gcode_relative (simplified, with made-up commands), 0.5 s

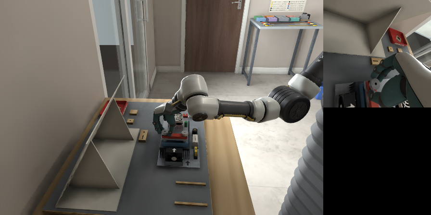R 584 -288 953, -1 0 -100, 62 -78 0, 23, tips 14 27 124, 24 65 126, 6 65 125, -10 43 56, -22 42 51. Base. Camera 728 378 1466, -17 -84 -52, -98 21 -2

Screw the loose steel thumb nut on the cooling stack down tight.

G91 G1 X-0.3 Y-0.5 Z0.7 A0.4 B-0.3 C56.0 S23.7
M100 (thumb) 1.0 -0.5 0.8
M100 (index) -0.9 1.4 0.0
M100 (middle) 0.1 1.5 0.3
M100 (ring) 0.2 -3.0 8.2
M100 (little) 0.4 -2.5 6.7
